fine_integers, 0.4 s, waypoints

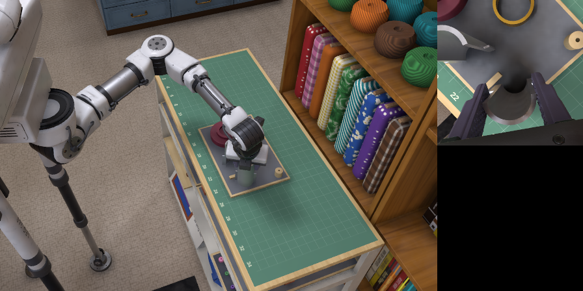R 728 44 89, 7 32 -95, 97 -24 0, 49. Camera 588 -737 1093, 5 65 -76, 100 -6 1
72824,4424,8877,-22908,-17927,-3793,4866

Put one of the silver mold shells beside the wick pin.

72322,4657,10376,-23247,-17545,-3848,3849
